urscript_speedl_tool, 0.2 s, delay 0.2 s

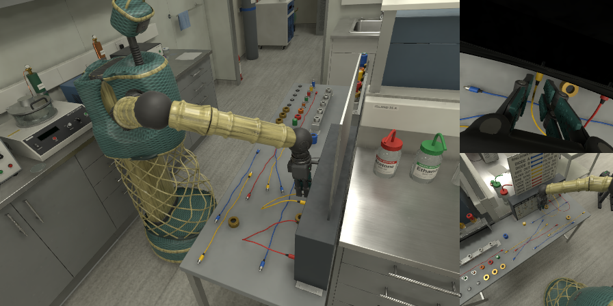R 189 796 782, 9 99 -4, -42 0 -91, 23. Camera 875, -7 60 80, 99 12 0

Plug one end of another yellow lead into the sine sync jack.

speedl(in_tool([-0.031, -0.003, -0.217, 0.00, 0.00, 0.00]), a=5)
rq_move(203)
